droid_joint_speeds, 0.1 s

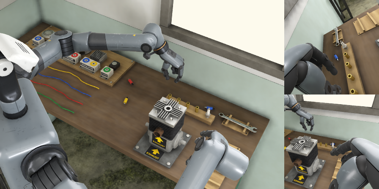R joints 22 72 6 109 112 -81 15, 515 -277 279, -27 49 -83, 88 48 0, 71, tips 16 -13 122, 29 105 124, 6 44 75, -13 40 66. L joints 62 51 -50 85 79 -61 -2, 698 145 152, -1 -1 -100, -73 68 0, 10, tips 17 -27 124, 25 -65 125, 6 -44 75, -13 -40 67. Torso joints 607. Base. Camera 13 -780 1219, 35 60 -72, 87 -48 2

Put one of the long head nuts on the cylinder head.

[0.00, 0.00, -0.01, -0.02, 0.00, 0.00, -0.01, 0.26, 0.000, 0.000, 0.000, 0.000, 0.000, 0.000, 0.000, 0.000, 0.000, 0.000, 0.000, 0.000, -0.22, -0.20, -0.16, -0.21, -0.24, 0.28, -0.08, 0.89, 0.000, 0.000, 0.000, 0.000, 0.000, 0.000, 0.000, 0.000, 0.000, 0.000, 0.000, 0.000, 0.000, 0.000, 0.000, 0.00]
